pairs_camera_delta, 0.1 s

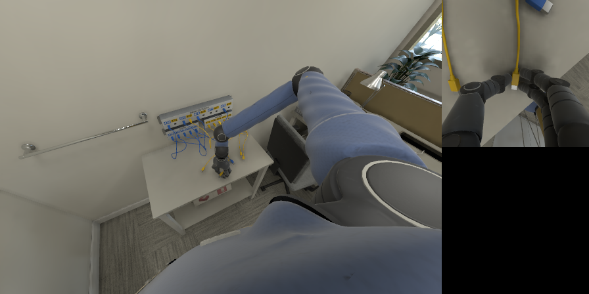R 2 180 1010, -1 63 78, 88 37 -29, 12, tips 0 -18 177, 15 17 178, -15 16 178. Base. Head -27 51. Camera 922, 0 -63 -78

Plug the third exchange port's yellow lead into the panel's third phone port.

position x=+2 y=+4 z=+3 rotation rx=-0.3 ry=+0.1 rz=-0.2 grip=-12 thumb thumb_x=+0 thumb_y=+2 thumb_z=-1 index index_x=+0 index_y=-1 index_z=+0 middle middle_x=+0 middle_y=-1 middle_z=+0 | base forward=+0 left=+0 turn_left=+0.0
